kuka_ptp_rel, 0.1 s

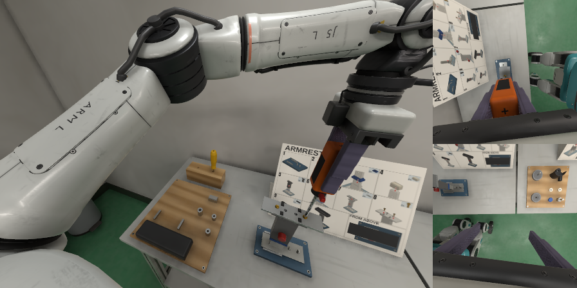R joints -8 115 31 111 -58 100 -148, 343 -375 331, 0 0 -100, 0 -100 0, 128. L joints 121 -2 -99 62 -57 96 -16, 459 -50 331, -2 -1 -100, -98 -18 2, 42. Torso joints 376. Base. Head 30 32. Camera 147 44 557, 74 42 -53, 49 -87 0

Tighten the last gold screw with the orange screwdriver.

R: PTP_REL {A1 0.01, A2 -0.05, A3 -0.03, A4 -0.01, A5 -0.04, A6 0.01, A7 -0.04}
L: PTP_REL {A1 0.16, A2 -0.20, A3 -0.15, A4 -0.53, A5 0.28, A6 0.17, A7 1.69}
L: GRIP(31.8)
